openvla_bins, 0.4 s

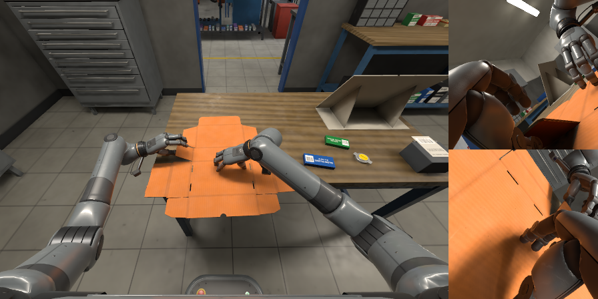R 28 73 700, -4 45 89, -100 -2 -3, 92, tips 16 -8 123, 28 100 125, 6 101 125, -17 101 121. L -183 -7 726, 75 13 65, -58 61 54, 40, tips 17 -19 123, 26 -75 125, 6 -75 124, -13 -40 66. Base. Head 0 49. Camera 1391, 0 -66 -75

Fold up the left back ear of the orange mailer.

128 128 129 128 128 128 240 129 129 129 128 128 128 128 128 128 128 128 128 129 127 126 121 127 129 101 128 128 128 128 128 128 128 128 128 128 128 128 128 128 128 128 128
